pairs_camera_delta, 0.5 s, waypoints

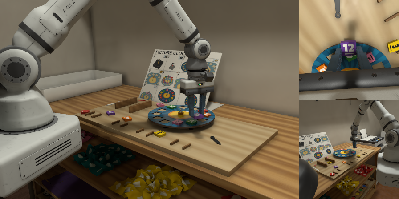R 168 45 956, 3 96 27, -94 12 -33, 31. Base. Camera 1201, -3 -96 -27

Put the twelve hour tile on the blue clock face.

position x=+10 y=-26 z=+89 rotation rx=-1.8 ry=-54.2 rz=-15.2 grip=-10 | base forward=+0 left=+0 turn_left=+0.0
